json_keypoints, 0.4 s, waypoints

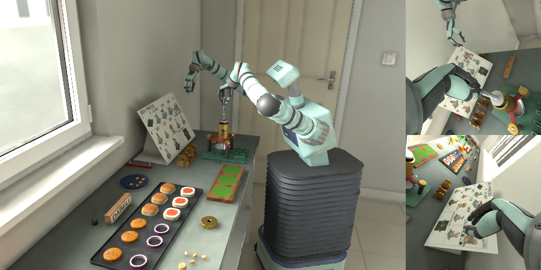R 613 -340 1089, 1 0 -100, 70 71 0, 13, tips 13 27 104, 18 53 105, 3 53 105. L 479 -72 1090, 2 -3 -100, -57 82 -4, 3, tips 13 -31 104, 18 -46 105, 3 -47 106. Base. Camera 871 1494 1531, -17 -92 -36, -98 17 1
{"right": {"points": [612.8, -339.7, 1208.6, 601.7, -351.6, 1088.5, 625.3, -327.9, 1088.7], "thumb": [13.2, 26.6, 104.3], "index": [18.2, 52.7, 105.5], "middle": [3.2, 52.5, 105.2]}, "left": {"points": [476.0, -68.3, 1209.6, 472.3, -62.6, 1089.2, 485.3, -81.3, 1090.1], "thumb": [13.1, -31.5, 104.5], "index": [18.2, -46.5, 105.3], "middle": [3.1, -47.1, 105.8]}, "base": [0.0, 0.0, 0.000]}

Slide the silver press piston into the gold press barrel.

{"right": {"points": [612.7, -339.6, 1208.8, 601.6, -351.5, 1088.7, 625.1, -327.9, 1088.8], "thumb": [13.2, 26.0, 104.3], "index": [18.2, 52.8, 105.4], "middle": [3.1, 52.3, 105.1]}, "left": {"points": [475.2, -66.9, 1185.3, 472.8, -63.1, 1065.0, 484.2, -79.5, 1065.9], "thumb": [13.0, -41.7, 100.9], "index": [17.2, -39.5, 102.3], "middle": [3.6, -41.7, 103.4]}}
